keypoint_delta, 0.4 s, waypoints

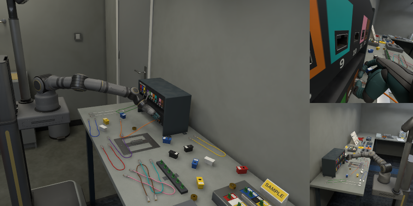R 49 622 1333, 56 81 18, 39 -6 -92, 2, tips 15 28 90, 19 47 92, 6 38 52. Base. Camera 706, 2 36 93, 100 -5 0

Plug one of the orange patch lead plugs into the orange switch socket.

R501507502515488501511489509t503515491i499486489m500500500 B500500500
